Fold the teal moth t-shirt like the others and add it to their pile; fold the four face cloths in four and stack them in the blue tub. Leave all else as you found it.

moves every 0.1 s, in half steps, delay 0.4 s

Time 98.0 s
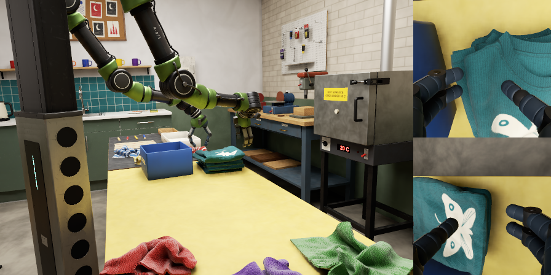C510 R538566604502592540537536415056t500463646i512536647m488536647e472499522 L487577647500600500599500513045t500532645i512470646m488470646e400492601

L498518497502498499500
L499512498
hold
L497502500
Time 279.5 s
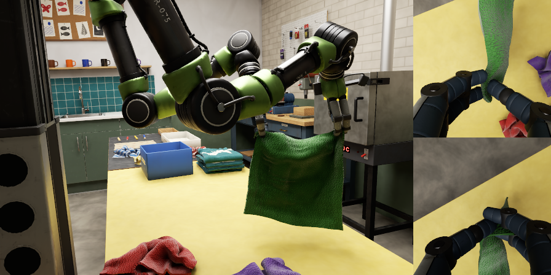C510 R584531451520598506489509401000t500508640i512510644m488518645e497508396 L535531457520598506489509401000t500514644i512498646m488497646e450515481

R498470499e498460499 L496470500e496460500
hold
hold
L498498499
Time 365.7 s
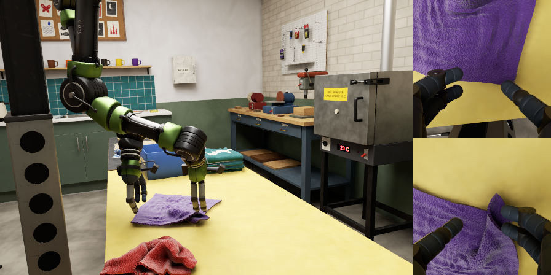C510 R491591480506599515492516402045t500468645i512530646m488530646e410503474 L440591484506599515492516402044t500531645i512470646m488470646e383504553

R517468553492514501500 L513470580492508501500
R517478556494516501500 L514480585493510500500
R519482557496516499500 L514484588494510501500
R519486557496516499500 L514488588496510499500
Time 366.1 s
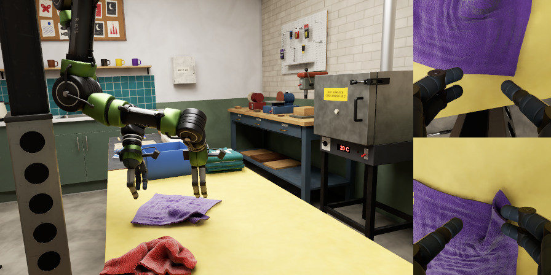C510 R492581484505600509490509401045t500468645i512530646m488530646e406502473 L440581489505600509491509401044t500531645i512470646m488470646e379505559

R519492560496516499500 L514492588496508499500
R519500560497516500500 L515500586497508500500
R516514560498516503500 L515514584498510503500
R516526560498516503500 L514528581499510504500
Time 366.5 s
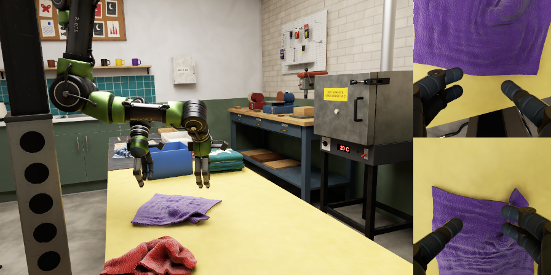C510 R495577493505600504481505402045t500468645i512530646m488530646e405502468 L443577503505600504485504401044t500531645i512470646m488470646e373505565

R515538559499518504500 L511538578499510504500
R516542557500518503500 L512544574499508504500
R512542552500516503500 L509542567499508504500
R511538547500514503500 L509540560499506504500
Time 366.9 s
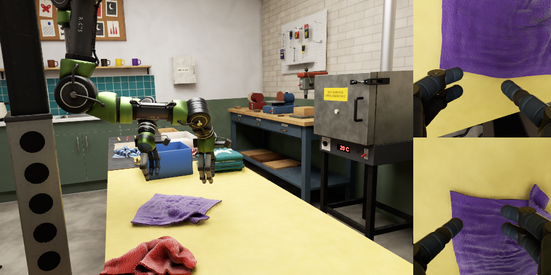C510 R498578503504600501472502404045t500468645i512530646m488530646e409503465 L446578518504600501480502402044t500531645i512470646m488470646e369505567

R506530536500512503500 L507530546500506503500
R506520526500508503500 L503522534
R501512516 L501512520
R500504507500502500500
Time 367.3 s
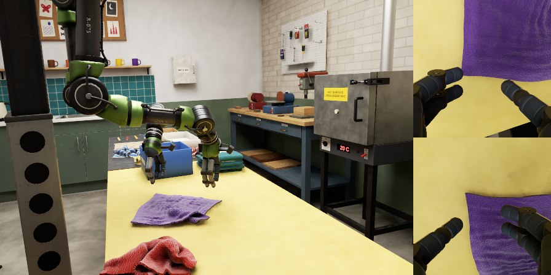C510 R501585513502600500462500407045t500468645i512530646m488530646e416504465 L448585530501600499475500403044t500531645i512470646m488470646e370505566

hold
hold
hold
hold
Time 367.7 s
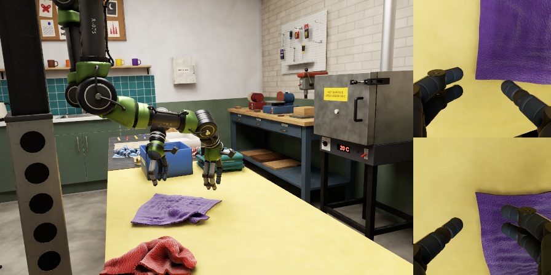C510 R502589517500600500458500409045t500468645i512530646m488530646e421505466 L449589536500600500473500404044t500531645i512470646m488470646e372505565

hold
L500500497
hold
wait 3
R498508499 L497508500
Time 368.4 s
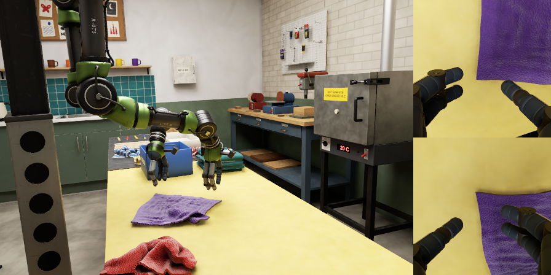C510 R502589517500600500458500409045t500468645i512530646m488530646e421505466 L449589536500600500473500404044t500531645i512470646m488470646e373505565

R498520499 L497518500
R498534499500498500500 L496532502
R498542496 L494542501
R498544496 L493544500500498500500
R500540497500498500500 L494542501
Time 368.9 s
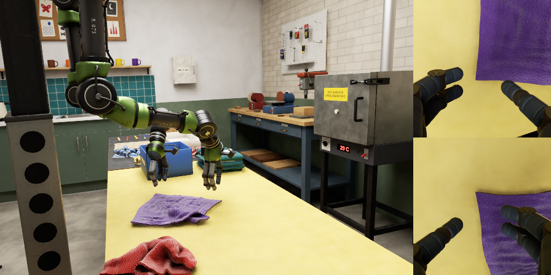C510 R502589517500600500458500409045t500468645i512530646m488530646e421505466 L449589536500600500473500404044t500531645i512470646m488470646e373505565

R497532498 L494532501
R498522499 L494524501
R498514499 L497516500
R498510499 L498510499
